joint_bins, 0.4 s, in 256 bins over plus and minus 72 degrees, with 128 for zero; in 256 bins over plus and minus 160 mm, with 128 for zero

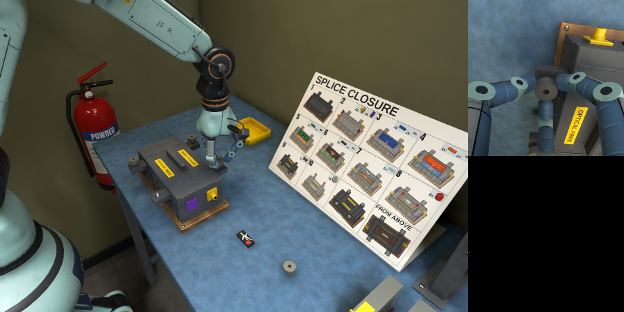R joints 10 17 107 2 49 -168, 439 -75 113, -1 0 -100, -92 39 1, 24, tips 0 -20 145, 17 10 146, -18 10 146. Torso joints 259. Base. Camera 121 -600 581, 46 66 -60, 81 -59 -2

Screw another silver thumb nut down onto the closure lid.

128 128 128 129 128 130 13 128 131 129 124 126 128 131 126 127 128 128 128 128
